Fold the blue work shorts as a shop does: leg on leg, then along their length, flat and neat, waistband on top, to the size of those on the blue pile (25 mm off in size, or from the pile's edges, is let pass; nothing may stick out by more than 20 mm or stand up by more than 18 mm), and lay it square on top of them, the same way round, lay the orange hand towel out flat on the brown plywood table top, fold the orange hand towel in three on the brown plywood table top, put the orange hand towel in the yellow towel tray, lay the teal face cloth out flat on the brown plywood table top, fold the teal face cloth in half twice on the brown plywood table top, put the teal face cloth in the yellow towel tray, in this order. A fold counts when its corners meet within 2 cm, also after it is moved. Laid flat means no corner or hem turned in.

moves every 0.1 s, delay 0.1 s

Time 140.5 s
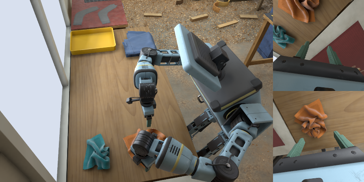C549 R510742414502600500482500598095e514704489 L506749353500600502568501427058e577705327

R491513500500513498497 L501511507502484500500
R491513499500513498500 L501511507502484499500
R492512499499513499496 L501511507503484499500
R491513500499513499500 L501511507503484500500
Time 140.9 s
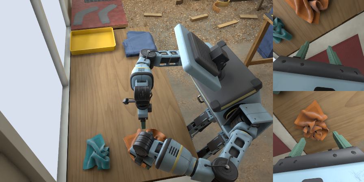C549 R506748414505600499501501600089e513707490 L506754356500600505584502445058e577707326

R491513500499513498497 L501510507502484500500
R491513499500513498500 L501511507502484500500
R491513499500512498496 L501511507502484499497
R491512499499512498500 L500511506502484499500e502501499
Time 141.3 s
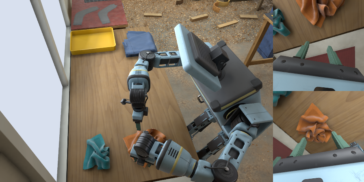C549 R502754414507600497521502598082e512710491 L506758359499600508595504468058e578709325

R491512500499513498497 L500511507502484500500
R491513500499513498500 L501510508502484500500
R491513499499513498497 L501511507503484499500
R491513499500513498500 L500512506503484499500
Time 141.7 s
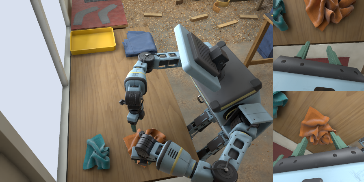C549 R498759414509599494539502592075e511714491 L507763362497599510600504492055e578710325

R491513499500512498496 L500511507502484500500
R491513500500512499500 L501510507502484500500
R491513500499513499497 L501511507502484500497
R491512499499513498500 L501511506502484499497
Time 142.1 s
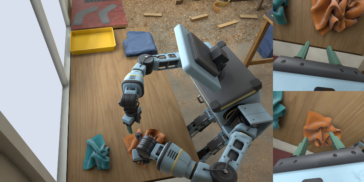C549 R494765414510599492556501583068e511718491 L507768365495599513599503517055e578713324

R491513499499513498497 L500511506502484499500
R491513499499512498500 L500510507502484500500
R490513500500513498496 L501511507502484500500e501502499
R491512500500513498500 L501511507503484500500e501502499
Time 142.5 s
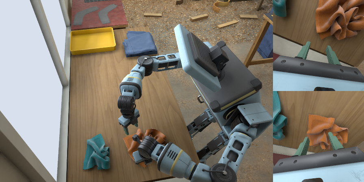C549 R490770413511599488571500570062e511721492 L507773368492599514592501540052e579715323

R491512499499513498497 L500511506503484500500e501502499
R491513499499512498500 L500511506502484499500
R491513499500512499497 L500511507502484499500
R491513499500513499500 L500511507502484500500
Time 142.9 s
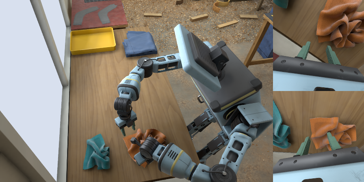C549 R486776413512598485584498555055e511724491 L507778371489598516579499561052e579716323

R491512499499512498500 L501510506502484500500
R492510499499510498500 L501508505502487500500
R494507500500507499500 L500506504501491500500
R497504500500504500500 L500504502501496500500
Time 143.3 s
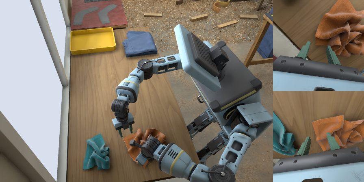C549 R482781413512598482592496539052e511727491 L507782373486598516563497578052e579717323

R499501500500501500497
R500500500500500500497
L500499500
hold
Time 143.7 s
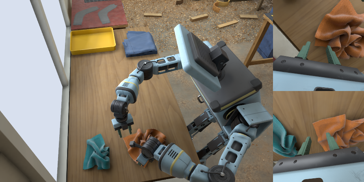C549 R481782413511598482593496536049e511728490 L507783374485598516560496580052e579718323

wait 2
R500504500 L500505499500499500500
R499510500 L500510499
R499517500500499500500 L501517499500499499500
R499521500 L500521499
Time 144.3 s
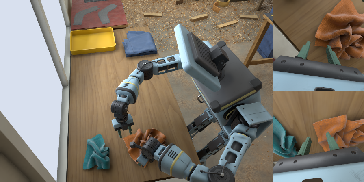C549 R481784413511598482593496536049e511729490 L508785374485598516559496580052e579719323

R499523501500499500500 L500523498500499500500
R498522500 L501521498
R499518500500499500500 L501518498500499500500
R500512500 L500513499e499502501
